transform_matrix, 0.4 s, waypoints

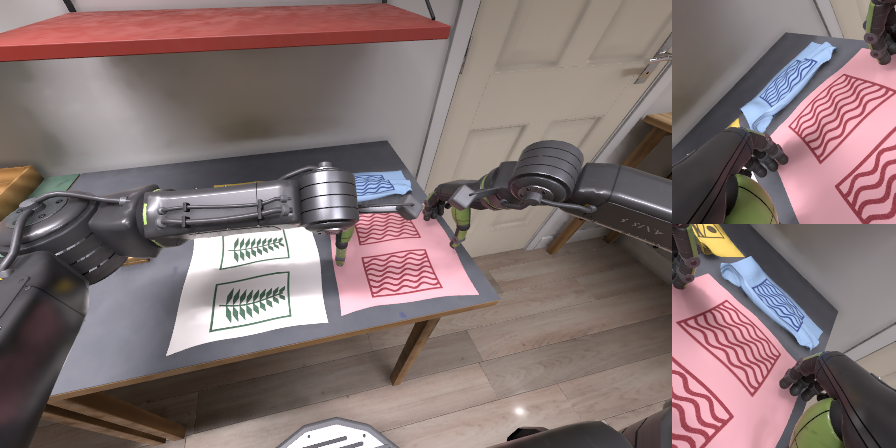R 425 -307 36, 0 0 -100, 99 14 0, 67, tips 15 6 124, 21 88 126, 4 88 125, -13 88 122, -28 90 109. L 431 -97 35, 1 -1 -100, -98 22 -1, 67, tips 15 -5 124, 21 -88 125, 4 -88 125, -13 -88 122, -27 -89 109. Base. Head -12 45. Camera 101 -19 426, 69 -14 -71, -21 -98 0
right matrix: -0.138 0.990 0.000 0.425 0.990 0.138 0.000 -0.307 0.000 0.000 -1.000 0.036; gripper: 0.067; thumb: 0.015 0.006 0.124; index: 0.021 0.088 0.126; middle: 0.004 0.088 0.125; ring: -0.013 0.088 0.122; little: -0.028 0.090 0.109
left matrix: -0.215 -0.977 0.010 0.431 -0.977 0.215 -0.007 -0.097 0.004 -0.011 -1.000 0.035; gripper: 0.067; thumb: 0.015 -0.005 0.124; index: 0.021 -0.088 0.125; middle: 0.004 -0.088 0.125; ring: -0.013 -0.088 0.122; little: -0.027 -0.089 0.109
base: 0.000 0.000 0.000
head: -0.208 0.786

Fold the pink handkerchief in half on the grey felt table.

right matrix: -0.139 0.990 -0.003 0.421 0.990 0.139 0.002 -0.306 0.003 -0.003 -1.000 0.026; gripper: 0.068; thumb: 0.015 0.005 0.124; little: -0.028 0.091 0.109
left matrix: -0.215 -0.976 0.009 0.429 -0.977 0.215 -0.006 -0.096 0.004 -0.010 -1.000 0.027; gripper: 0.068; little: -0.028 -0.089 0.109
base: 0.001 0.000 0.000
